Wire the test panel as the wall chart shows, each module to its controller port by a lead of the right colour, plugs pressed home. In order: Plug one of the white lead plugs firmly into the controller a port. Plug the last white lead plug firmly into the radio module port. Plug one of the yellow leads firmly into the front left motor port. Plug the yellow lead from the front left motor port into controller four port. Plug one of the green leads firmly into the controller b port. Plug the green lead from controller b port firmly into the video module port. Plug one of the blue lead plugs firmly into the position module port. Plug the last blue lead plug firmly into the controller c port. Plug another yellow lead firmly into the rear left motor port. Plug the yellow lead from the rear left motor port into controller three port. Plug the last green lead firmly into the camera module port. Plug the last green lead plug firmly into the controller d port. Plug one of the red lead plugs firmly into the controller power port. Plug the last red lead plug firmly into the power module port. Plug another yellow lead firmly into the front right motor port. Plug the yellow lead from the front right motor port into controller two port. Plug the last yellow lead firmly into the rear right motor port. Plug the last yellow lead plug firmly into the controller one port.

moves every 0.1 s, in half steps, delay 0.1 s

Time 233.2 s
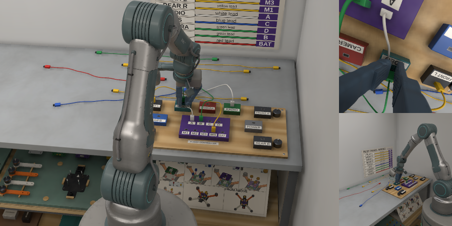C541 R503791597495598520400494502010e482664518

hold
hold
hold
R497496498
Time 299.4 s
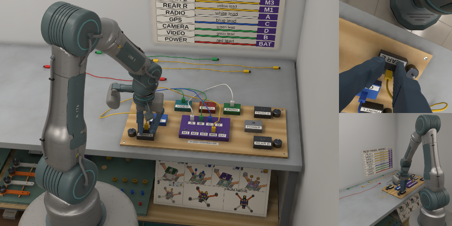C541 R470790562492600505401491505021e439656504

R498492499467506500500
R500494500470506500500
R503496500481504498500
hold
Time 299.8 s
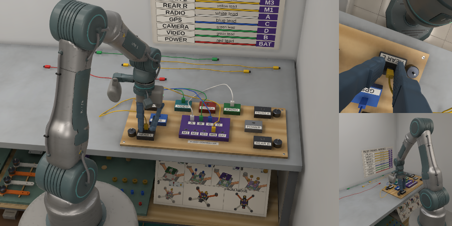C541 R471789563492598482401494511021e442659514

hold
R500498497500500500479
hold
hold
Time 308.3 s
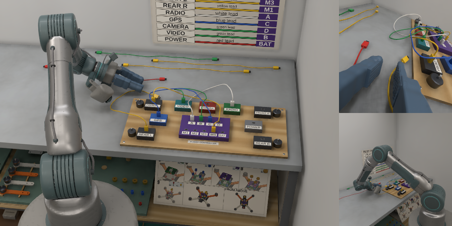C541 R469792622591540488489494401025e416697566

R544480468493500492500
R536494472493500492500
R519498484
R506496492498500499500
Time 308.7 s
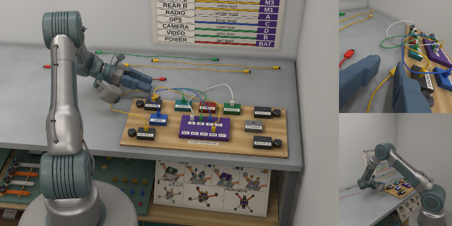C541 R477789617592536486489489401029e420693564

R500496497
hold
hold
R504500495500522500500
R507502490500544500497
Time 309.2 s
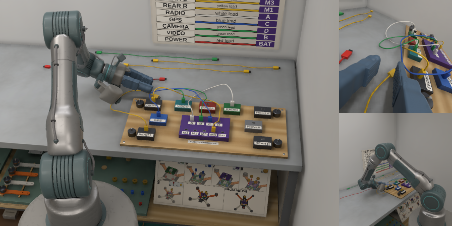C541 R478789616592535486489489401029e420693564

R508506489500554500500
R510504483500554500500
R513504480500552500500
R514504481501546498500
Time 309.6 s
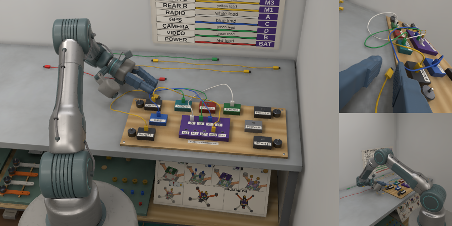C541 R479790614581536454455489411026e425705572

R510502487501528498500
R503498492500510500500
hold
hold
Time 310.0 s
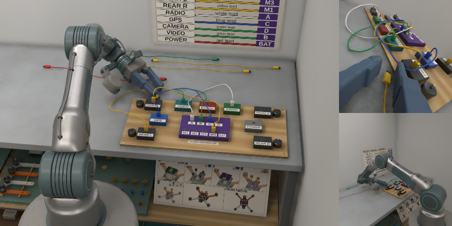C541 R482791612569536437436489424026e431712575

hold
R502500501501496498496
R503504502501492498500
R502508501500492500500
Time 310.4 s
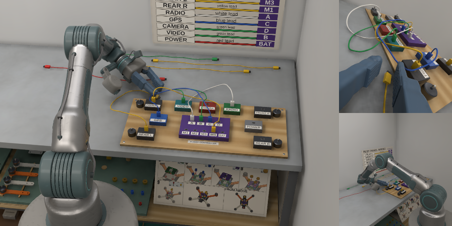C541 R482791612570536439438490423024e431712575

R501510498
R500508497
R500508500
R502504501
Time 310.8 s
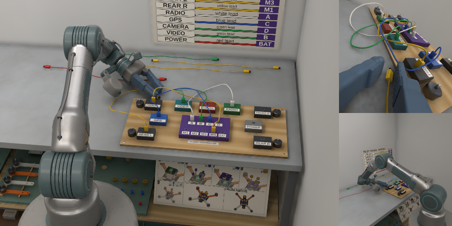C541 R482794612572536440440490421022e430713575

R503500502
R502502501
R500506500
hold
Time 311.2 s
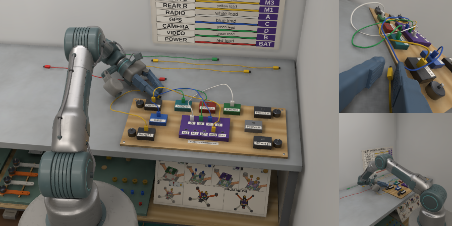C541 R483794613572535440440490421021e430714576

R500506500500500500479
hold
hold
hold
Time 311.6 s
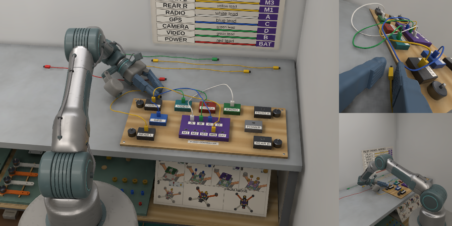C541 R483794614572535440439491421009e430715576

hold
R496504495
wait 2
R497500498502500501510
R498496499500500500513
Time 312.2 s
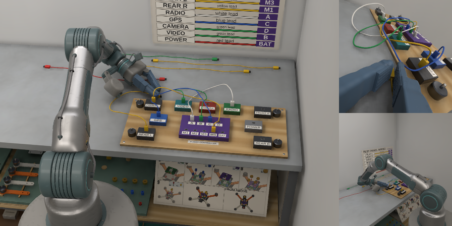C541 R483794614573535441440491421006e430715576

hold
R498494496
hold
R500496497
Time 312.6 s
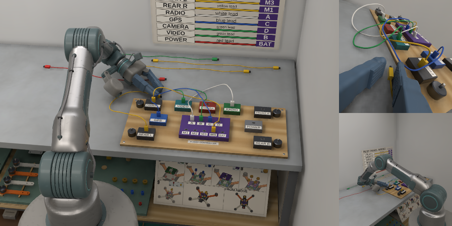C541 R483794613573534441440490421019e430715576

hold
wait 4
R497496498
hold
hold
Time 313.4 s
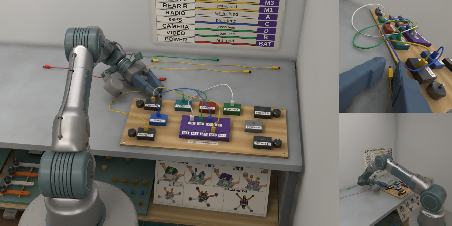C541 R483794613573535441440490421019e430714576

hold
R502498497504488498500
R507498498508478496500
R507496498508474496500
R506498499507474498500
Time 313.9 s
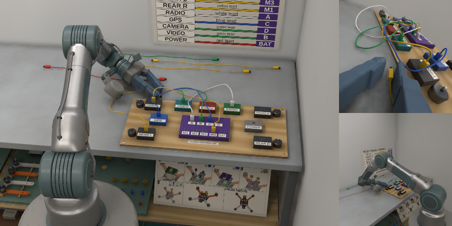C541 R484794613578535447446493416019e429710574

R503500500506484499500
R501500498503494500497
R500502500
R500504497
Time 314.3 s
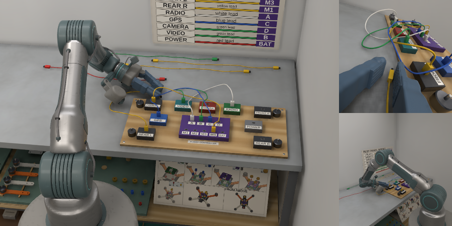C541 R485794613584536459457497410017e427705572

hold
R500504497500500500484
hold
hold
